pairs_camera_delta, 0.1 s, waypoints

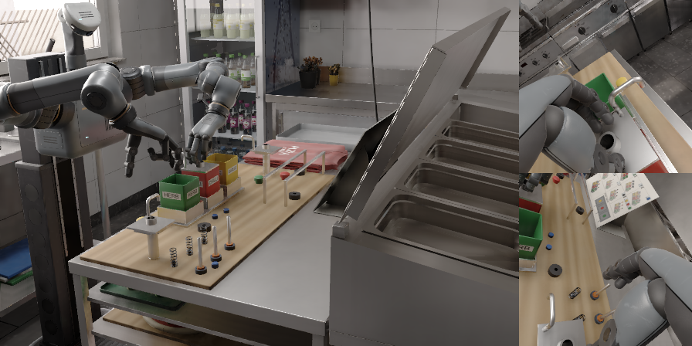R -255 -12 1386, 3 95 31, 89 -17 43, 96, tips 17 -9 123, 29 104 124, 6 105 125, -13 40 67. L -180 -45 1741, -11 93 34, 46 -26 85, 36, tips 17 -20 123, 26 -73 124, 6 -73 125, -13 -40 67. Base. Camera 649, -2 -95 -31

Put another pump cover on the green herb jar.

R: position x=-4 y=+26 z=+1 rotation rx=+0.2 ry=+8.4 rz=+2.8 grip=-28 thumb thumb_x=+0 thumb_y=+17 thumb_z=+1 index index_x=-1 index_y=-15 index_z=+1 middle middle_x=+0 middle_y=-14 middle_z=+0 ring ring_x=+0 ring_y=+0 ring_z=+0 | L: position x=+5 y=-49 z=-7 rotation rx=+0.2 ry=+0.4 rz=+0.0 grip=+1 thumb thumb_x=+0 thumb_y=+0 thumb_z=+0 index index_x=+0 index_y=+0 index_z=+0 middle middle_x=+0 middle_y=+0 middle_z=+0 ring ring_x=+0 ring_y=+0 ring_z=+0
